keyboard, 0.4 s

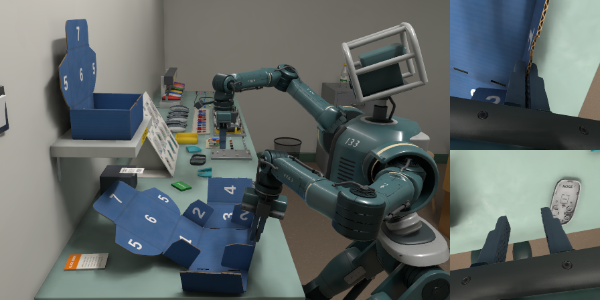R 2 438 1457, 0 100 1, -5 -1 100, 40. L 92 556 1023, -19 98 2, 98 19 -12, 3. Base. Camera 627, 1 30 95, 100 -2 0

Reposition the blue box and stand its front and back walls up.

L> d19 f4 w61 q4 x2
